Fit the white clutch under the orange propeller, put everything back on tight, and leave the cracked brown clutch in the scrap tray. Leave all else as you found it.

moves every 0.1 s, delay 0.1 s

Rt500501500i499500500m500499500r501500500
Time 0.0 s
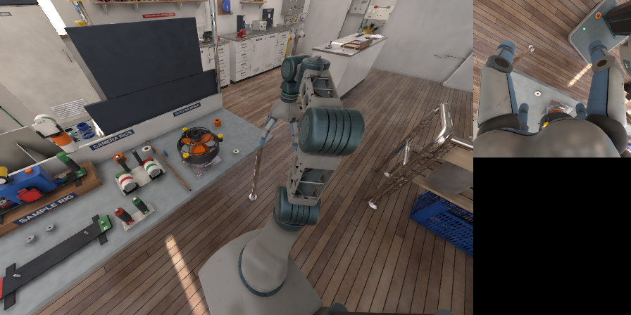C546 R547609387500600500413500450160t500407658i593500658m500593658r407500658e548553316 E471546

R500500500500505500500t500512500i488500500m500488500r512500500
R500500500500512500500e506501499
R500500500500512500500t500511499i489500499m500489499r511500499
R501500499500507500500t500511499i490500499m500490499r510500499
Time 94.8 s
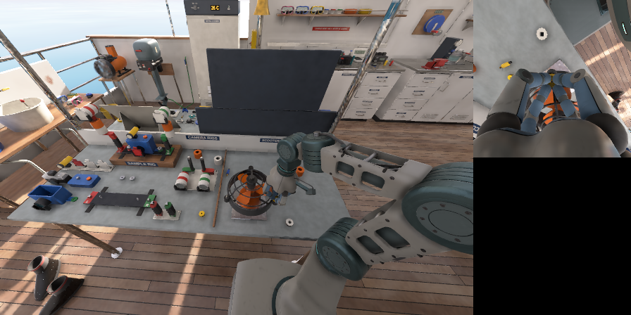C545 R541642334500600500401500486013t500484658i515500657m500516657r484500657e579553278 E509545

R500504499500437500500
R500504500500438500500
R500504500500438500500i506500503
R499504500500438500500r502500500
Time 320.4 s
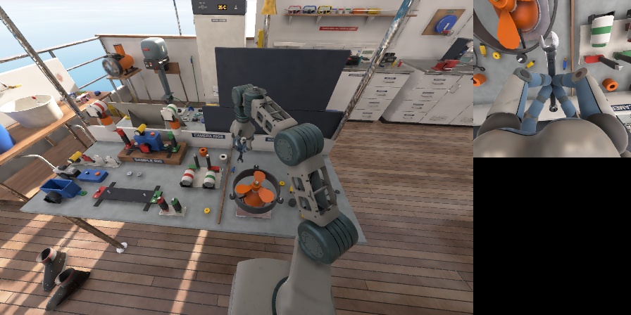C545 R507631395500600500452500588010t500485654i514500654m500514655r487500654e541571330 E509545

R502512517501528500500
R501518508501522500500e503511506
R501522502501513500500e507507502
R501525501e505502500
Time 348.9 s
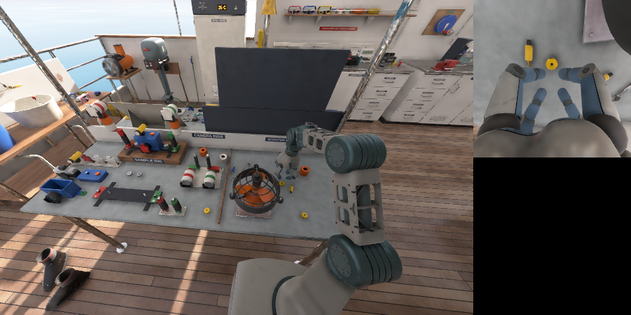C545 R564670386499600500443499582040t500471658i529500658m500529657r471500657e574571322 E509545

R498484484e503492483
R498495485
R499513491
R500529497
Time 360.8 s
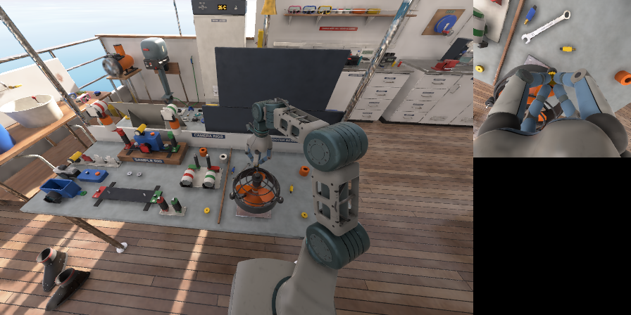C545 R525640382500600500598500481013t500484658i517500658m500516657r484500657e555562317 E509545

R500499500500439500500
R499500500500439500500
R500500500500439500500
R501500500500439500500
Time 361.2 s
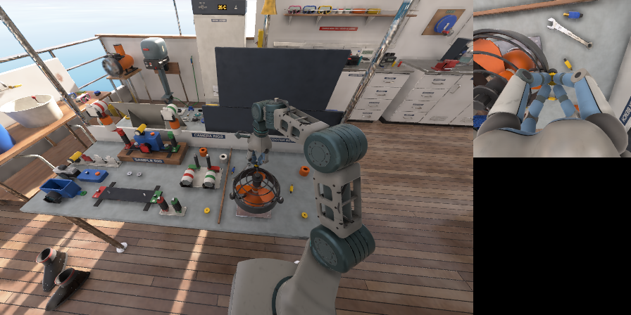C545 R525640382500600500576500565013t500484658i516500657m500516657r484500657e556563318 E509545

R500500500500439500500
R499500500500439500500
R500500500500439500500
R501500500500439500500e503505500
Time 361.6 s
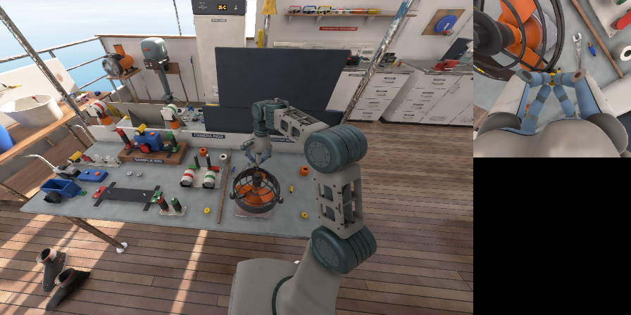C545 R525640382500600500497500600013t500484658i516500657m500516657r484500657e556563318 E509545

R500500500500439500500
R500500500500439500500
R500500500500439500500
R500501500500439500500
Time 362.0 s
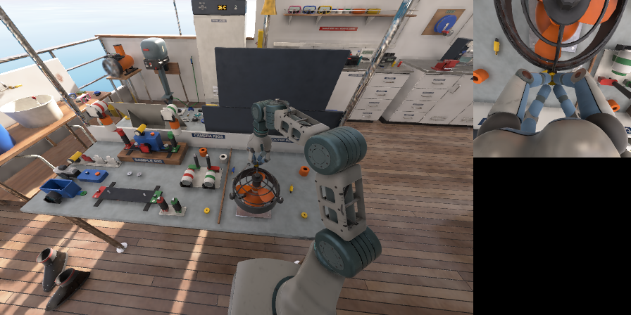C545 R525640382500600500420500560013t500484658i516500657m500516657r484500657e557565318 E509545

R500500499501439500500
R500500500501439500500
R500500500500439500500e501504501
R500500500500440500500
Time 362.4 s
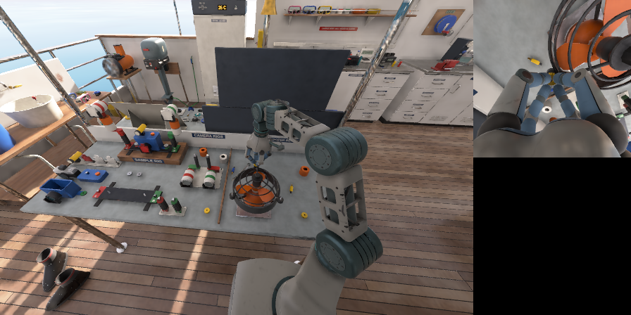C545 R525640382500600500403500475013t500484658i516500657m500516657r484500657e557565318 E509545

R500500500500439500500
R500500500501439500500
R500500500501439500500
R500501500500443500500
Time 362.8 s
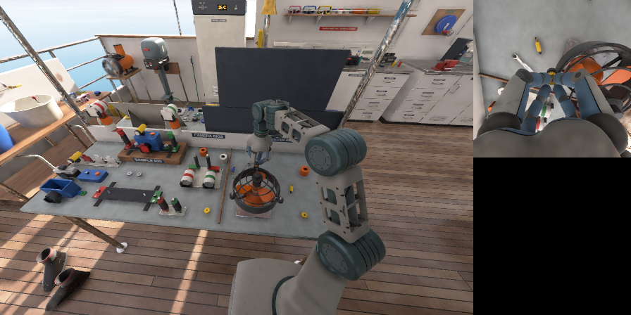C545 R525640382500600500458500409013t500484658i516500657m500516657r484500657e558566318 E509545

R500505500500464500500
R500509500500490500500
R500507500500523500500e501504500
R500504499500548500500
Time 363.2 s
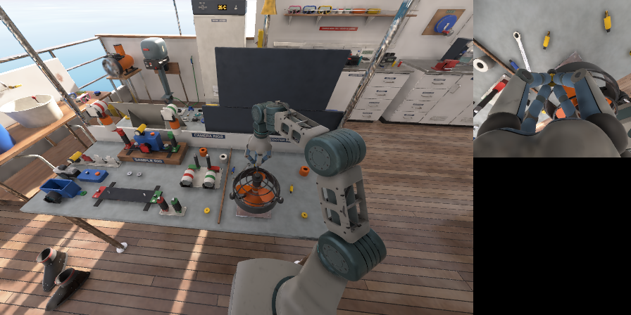C545 R525642382499600500495500400013t500484657i516500657m500516657r484500657e558567318 E509545

R500504499499559500500
R500504499499562500500
R500504499499563500500
R500504499499562500500i500500501
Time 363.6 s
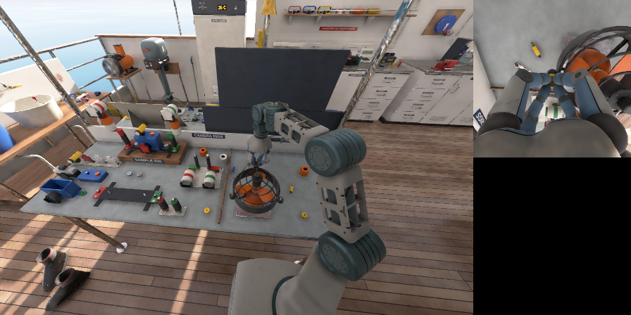C545 R525642382499600501422500437013t500484657i516500657m500516657r484500657e558566318 E509545

R501504499499562500500e500502501
R500504499499562500500
R500504499499562500500
R500504499499562500500r501500501
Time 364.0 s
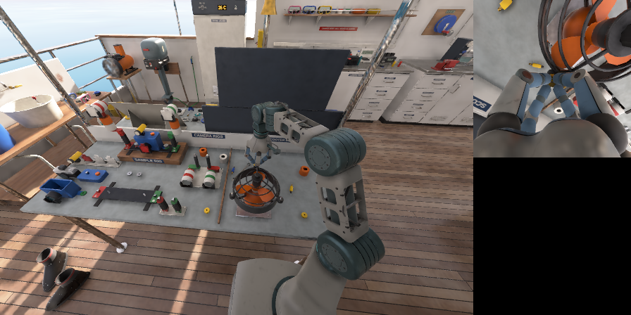C545 R525642382500600501402500521013t500484657i515500657m500516657r483500657e557566318 E509545

R500504499499563500500
R500504499499563500500i501500501
R500504499499562500500t500499501m500499500
R500504499500562500500e501501499
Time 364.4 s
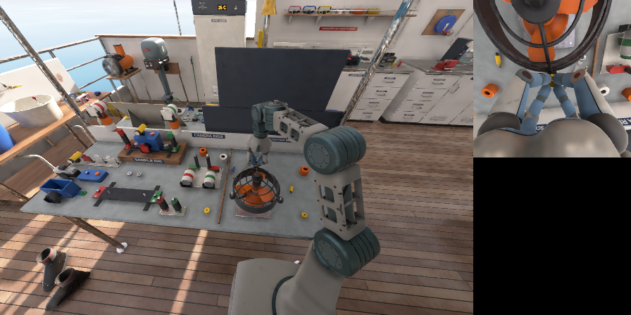C545 R525642382500600500456500590013t500485657i515500658m500516657r484500658e556565318 E509545

R500504499500562500500i501500501
R500504499499562501500
R500505499499562501500t500498500i501500500
R500505499499562500500
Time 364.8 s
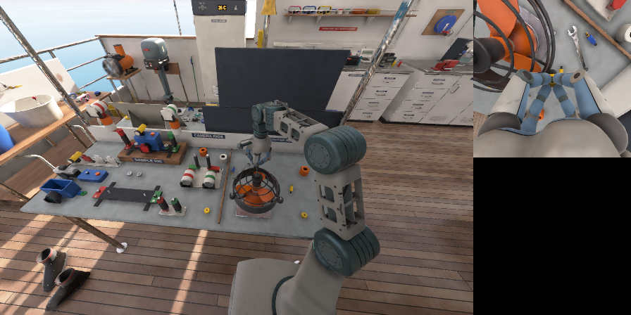C545 R525642382499600500542500591013t500485658i516500658m500516658r484500658e557565318 E509545

R500504499499562500500m500499500
R500504499499562500500i501500500
R500504499500562500500
R500504499500563500500t500501500r500500499e500501500
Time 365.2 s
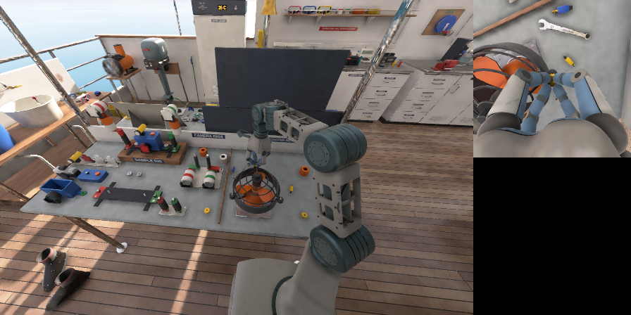C545 R525642382499600500597500525014t500483657i516500657m500516658r485500658e556563318 E509545

R500504499499563500500
R500503500499558500500r499500500
R500499500499537500500
R500494499500511500500t500501500
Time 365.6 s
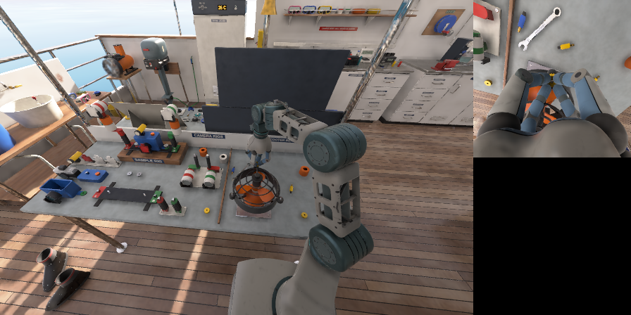C545 R525642382500600500584500445013t500483658i516500657m500516658r484500657e556563318 E509545

R500494499500479500500
R500497500500454500500i499500500
R500500501500442500500m500501500
R501500500500439500500
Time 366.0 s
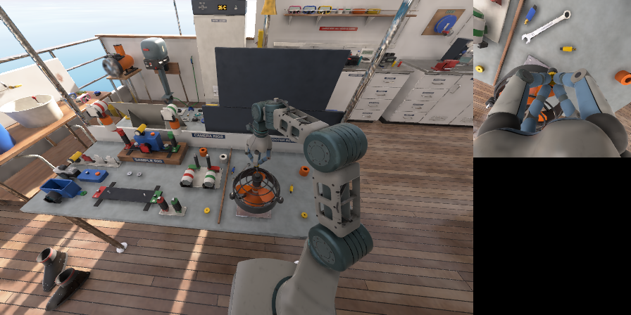C545 R525640382500600500598500481012t500484658i516500658m500515658r484500657e556562318 E509545

R500500499500438500500
R500500500500439500500
R500500500500439500500e503506501
R500500500500439500500
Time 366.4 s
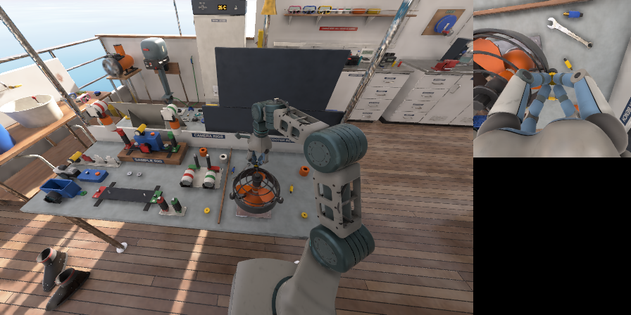C545 R525640382500600500576500565013t500484658i516500657m500516658r484500657e556563318 E509545

R501500500500439500500
R499500501500439500500
R499500500500439500500
R500500499500439500500
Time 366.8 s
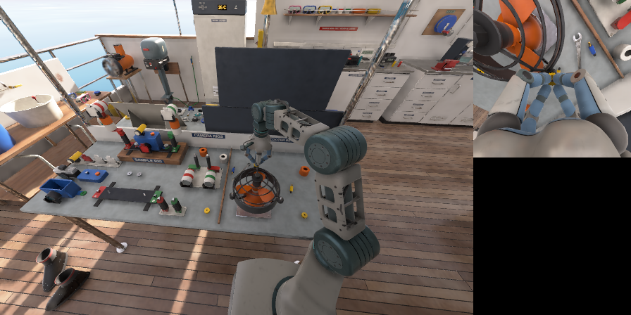C545 R525640382500600500497500600013t500484658i516500657m500516658r484500657e557564318 E509545

R501500500500439500500
R500500501500439500500
R500500500500439500500
R500500499500439500500e502505500
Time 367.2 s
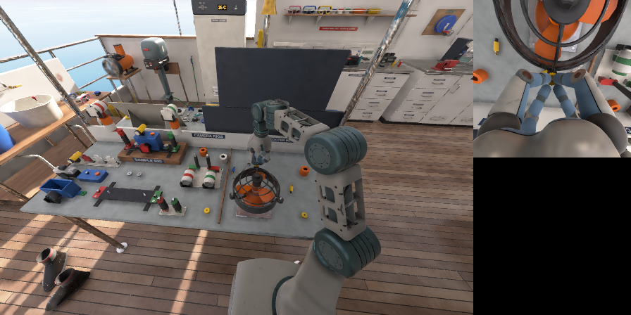C545 R525640382500600500420500560013t500484658i516500657m500516658r484500657e557565318 E509545

R500500500500439500500
R500500500500439500500
R499500500501439500500
R500500500501439500500
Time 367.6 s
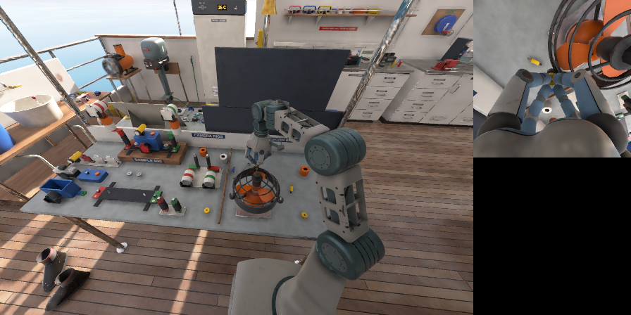C545 R525640382500600500403500476013t500484658i516500657m500516658r484500657e558566318 E509545

R501500500500439500500
R500500500500439500500
R500500500500439500500
R500500500501443500500e502504498
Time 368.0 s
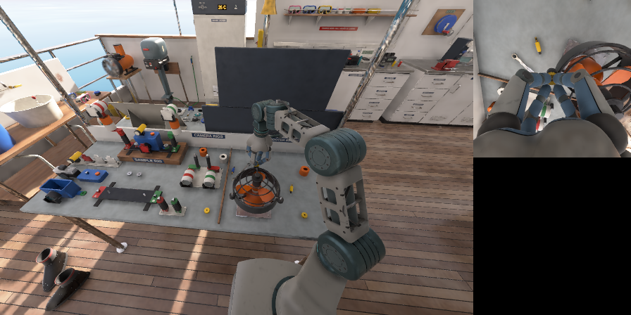C545 R525640382500600500458499409013t500484658i516500657m500516658r484500657e558566318 E509545

R500500500501464500500
hold
R500500500500498500500
R500500500
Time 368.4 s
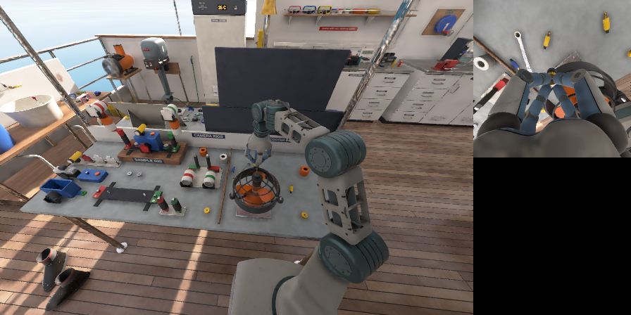C545 R525640382500600500500500400013t500484658i516500657m500516658r484500657e558567318 E509545

R500501500
R500505499
R500510500500504500500
R500508500500525500500
R500505500499547500500
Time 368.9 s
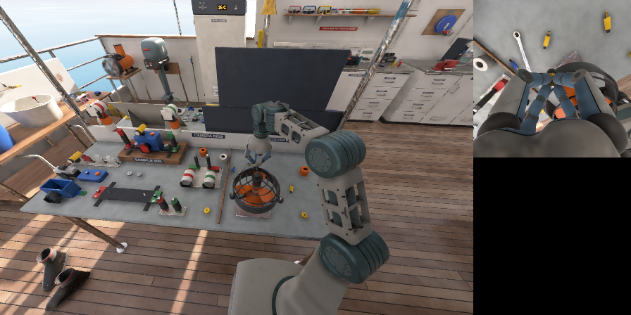C545 R525642382499600501498501400012t500485657i516500657m500516658r484500657e558568318 E509545

R500505500499559500500t500499500i501500500
R501505500499562500500
R501505500499562500500m500499500
R501504500499562500500t500498501i501500501e500502502
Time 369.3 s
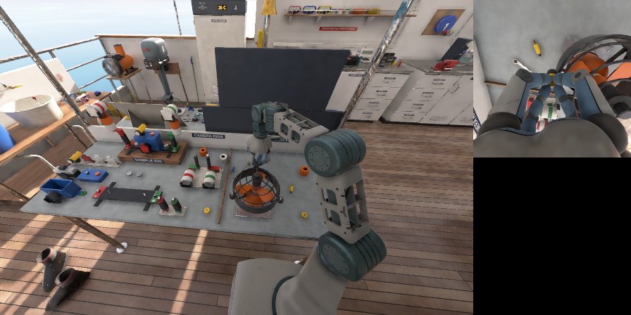C545 R525642382500600501429500429012t500485657i515500657m500516658r484500657e557566318 E509545

R501504499499562500500
R501504499499562500500
R501505499499562500500
R501505499499562500500r501500500
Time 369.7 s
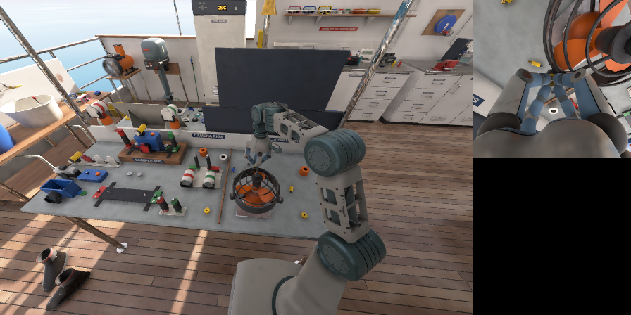C545 R525642382500600501401500510012t500485657i515500657m500516658r484500657e557566318 E509545

R501505499499562500500t500497502i502500502
R501505499499562500500m500499499
R501505499499562500500e501502500
R501505499499562500500i503500501
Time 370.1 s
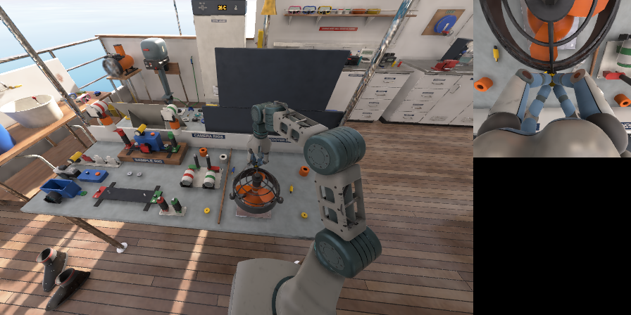C545 R525642382500600500446500584012t500485657i515500657m500516658r484500657e557565318 E509545

R501505499499562500500t500496502
R500505499500562500500m500501500
R500505499500562500500
R500505499499562500500i503500502m500501501
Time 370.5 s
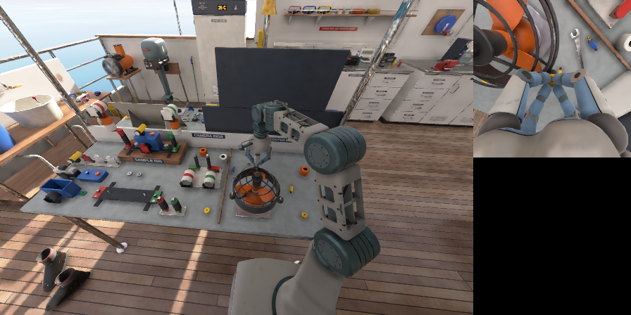C545 R525642382500600500532500595014t500482658i515500657m500515657r484500657e557565318 E509545

R500505500499562500500i503500502
R501505500499562500500t500501500e500501501
R501505499499562500500t500501499e501502501
R501505499499561500500t500502499i504500502
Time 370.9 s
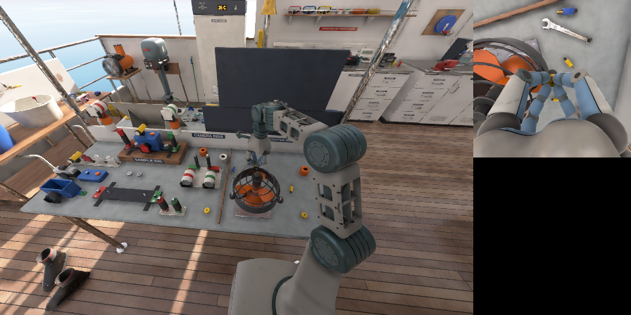C545 R525642382500600501594500535015t500482659i515500657m500515657r485500657e556564318 E509545

R501505499499562500500m500502501
R501504499499558500500r499500501
R501500499499537500500
R501495499499511500500t500501499m500502502
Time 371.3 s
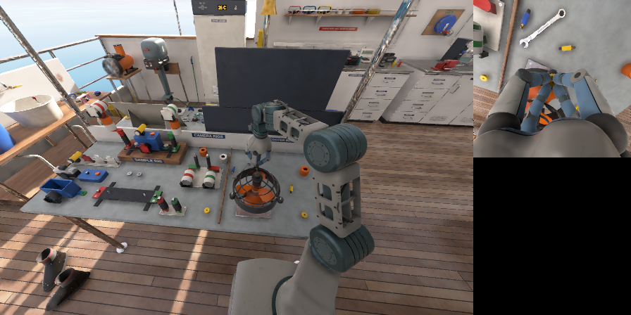C545 R525642382499600501587501451013t500483658i516500657m500515657r485500657e556563318 E509545

R501495500500478500500m500501501
R500497500500453500500i499500500m500499500
R500499500500442500500i498500499m500499499r500500499
R500500500500439500500
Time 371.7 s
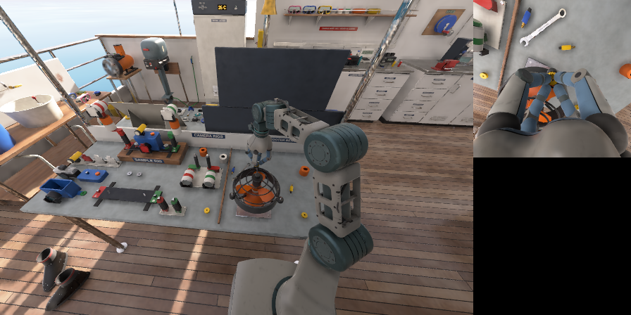C545 R525640382500600500596500471014t500484657i519500659m500517658r484500658e556562318 E509545

R500500500500439500500i498500499e502505502
R500500500500439500500
R500500500500439500500
R500500500500439500500
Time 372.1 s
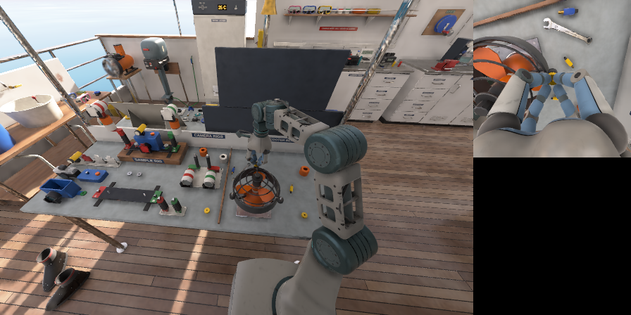C545 R525640382500600500583500556013t500484657i516500658m500516657r484500657e557564318 E509545

R500500500500439500500
R500500500500439500500
R500500500500439500500
R500500500500439500500e502504500
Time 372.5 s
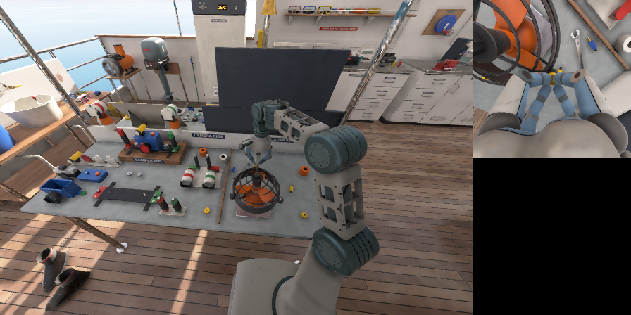C545 R525640382500600500508500600013t500484657i516500658m500516657r484500657e557564318 E509545

R500500500500439500500
R501500500500439500500
R500500500500439500500
R500500500500439500500
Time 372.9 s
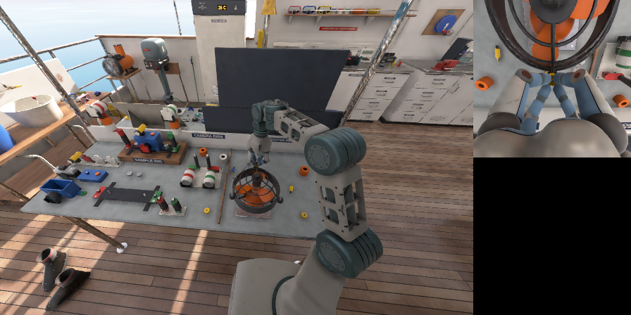C545 R525641382500600500428500569013t500484657i516500658m500516657r484500657e557566318 E509545

R500500500500439500500
R500500500500439500500e501504500
R499500500500439500500
R500500499500439500500
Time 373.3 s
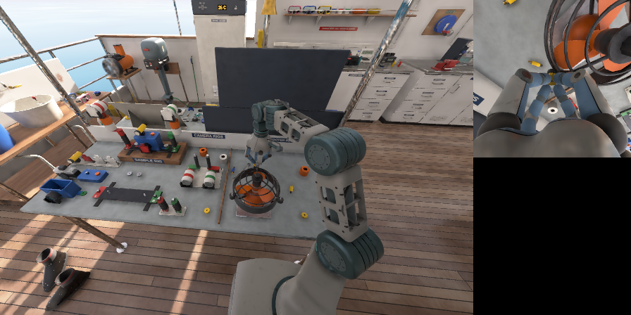C545 R525641382500600500401500487013t500484657i516500658m500516657r484500657e558566318 E509545

R500500500501439500500
R500500500501439500500
R500500500500439500500e501504500
R500501500500443500500
